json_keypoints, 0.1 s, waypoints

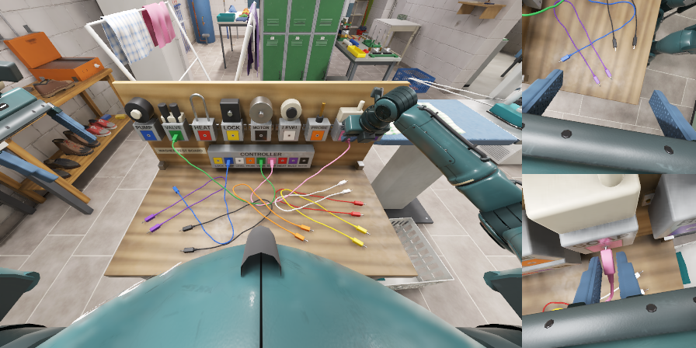R 594 -300 208, 53 0 -85, 0 -100 0, 20. L 380 404 326, 0 -44 -90, -100 0 0, 110. Base. Head 0 49. Camera 107 0 575, 66 0 -75, 0 -100 0
{"right": {"points": [529.7, -300.0, 309.4, 593.9, -280.3, 208.0, 593.8, -320.2, 208.0]}, "left": {"points": [379.7, 455.9, 433.9, 315.2, 403.5, 325.7, 445.1, 403.6, 326.2]}, "base": [0.0, 0.0, 0.000], "head": [0.000, 0.851]}

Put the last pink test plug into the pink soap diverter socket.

{"right": {"points": [530.4, -300.0, 310.0, 593.9, -280.3, 208.1, 593.9, -320.2, 208.2]}, "left": {"points": [379.3, 455.7, 433.5, 315.3, 402.2, 325.5, 445.1, 404.4, 325.6]}, "base": [0.4, 0.0, 0.000], "head": [0.007, 0.845]}
